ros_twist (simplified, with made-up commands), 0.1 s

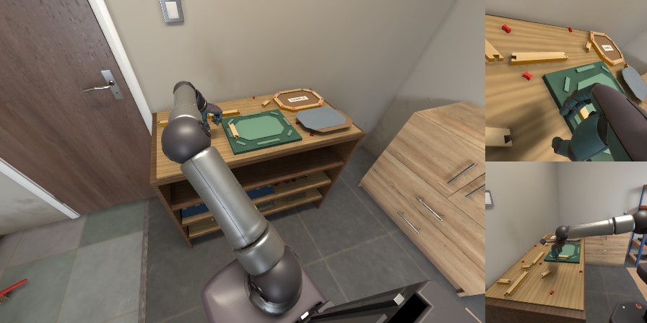R 711 -116 89, -1 -1 -100, 35 -94 0, 34, tips 15 22 124, 23 71 125, 6 72 126, -10 41 64, -22 39 57. Base. Camera 12 115 603, 59 -34 -73, -49 -87 0

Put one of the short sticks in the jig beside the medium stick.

twist: {linear: {x: 0.058, y: 0.150, z: -0.008}, angular: {x: 0.02, y: 0.01, z: 0.84}}
gripper: {position: 0.035}
thumb: {thumb_x: 0.000, thumb_y: 0.000, thumb_z: 0.000}
index: {index_x: 0.000, index_y: 0.000, index_z: 0.000}
middle: {middle_x: 0.000, middle_y: 0.000, middle_z: 0.000}
ring: {ring_x: 0.000, ring_y: 0.002, ring_z: 0.013}
little: {little_x: 0.000, little_y: 0.000, little_z: 0.000}
cmd_vel: {linear: {x: 0.000, y: 0.000}, angular: {z: 0.00}}
